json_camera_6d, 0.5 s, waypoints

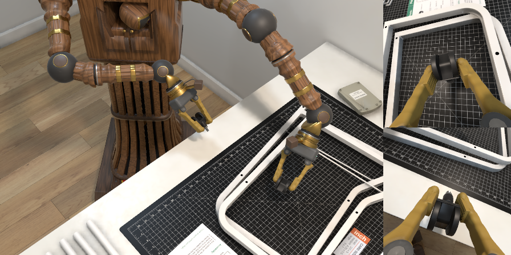R 37 -12 1368, 61 77 19, -60 60 -53, 28. L 267 154 1231, -42 90 13, -82 -44 37, 32. Camera 1878, 1 -65 -76
{"right": {"position": [0.037, -0.012, 1.368], "rotation": [0.522, -0.210, -0.827, -0.599, 0.600, -0.530], "gripper": 0.028}, "left": {"position": [0.267, 0.154, 1.231], "rotation": [-0.393, -0.048, -0.918, -0.816, -0.441, 0.373], "gripper": 0.032}}

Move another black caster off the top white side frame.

{"right": {"position": [-0.055, -0.078, 1.307], "rotation": [0.389, -0.262, -0.883, -0.727, 0.502, -0.469], "gripper": 0.019}, "left": {"position": [0.183, 0.114, 1.259], "rotation": [-0.631, -0.273, -0.726, -0.384, -0.703, 0.598], "gripper": 0.000}}
